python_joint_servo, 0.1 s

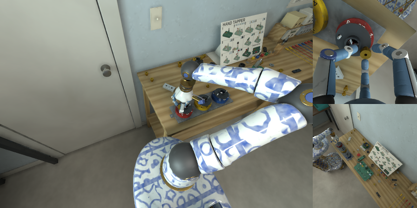R joints 101 55 97 134 -60 71 -61, 333 -150 80, 1 -1 -100, -1 100 -1, 36, tips 0 -26 146, 23 13 146, -22 13 147. Torso joints 522. Base. Head -22 55. Camera 7 124 676, 53 -21 -82, -37 -93 0
arm.servo_j([1.763, 0.966, 1.695, 2.335, -1.053, 1.239, -1.059])
arm.gripper.move(0.036)
arm.move_thumb(0.000, -0.026, 0.146)
arm.move_index(0.023, 0.013, 0.146)
arm.move_middle(-0.022, 0.013, 0.147)
torso.move(0.522)
base.move(0.000, 0.000, 0.000)
head.move(-0.382, 0.959)

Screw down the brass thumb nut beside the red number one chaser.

arm.servo_j([1.764, 0.965, 1.694, 2.335, -1.052, 1.238, -1.056])
arm.gripper.move(0.030)
arm.move_thumb(0.000, -0.023, 0.146)
arm.move_index(0.020, 0.011, 0.146)
arm.move_middle(-0.018, 0.011, 0.147)
